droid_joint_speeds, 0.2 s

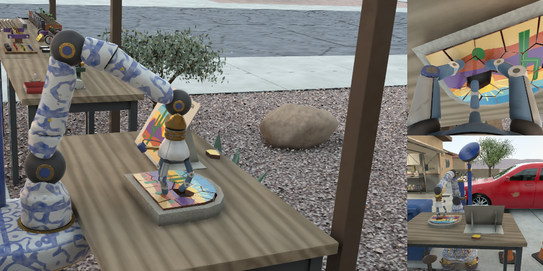R joints 10 6 -7 116 1 61 -62, 395 -103 66, -4 2 -100, 73 69 -2, 47, tips 0 -31 147, 26 15 146, -28 15 146. Torso joints 415. Base. Camera -183 -1535 709, 41 86 -30, 91 -41 6

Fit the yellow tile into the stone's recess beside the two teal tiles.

[-0.01, -0.06, 0.00, -0.17, 0.04, 0.21, 0.12, 0.63, 0.000, 0.000, 0.000, 0.000, 0.000, 0.000, 0.000, 0.000, 0.000, 0.000, 0.000, 0.000, 0.00]
